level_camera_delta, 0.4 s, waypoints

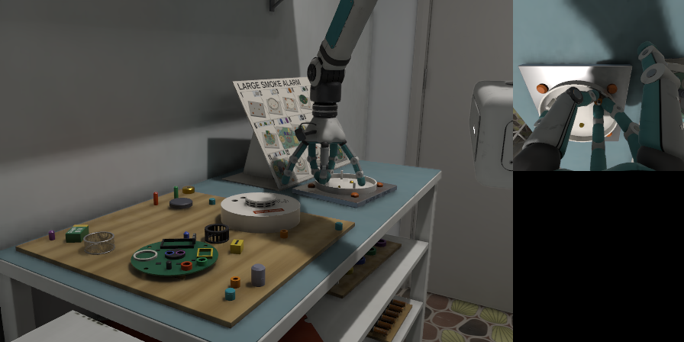R 163 285 1118, 0 100 0, 9 0 100, 9, tips 0 -12 147, 89 -29 145, 7 10 147, -8 10 147, -89 -29 145. Base. Camera 326, 0 23 97, 100 0 0

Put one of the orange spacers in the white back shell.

R500505500500500500491t500507496i500500500m496495497r504495497l500500500
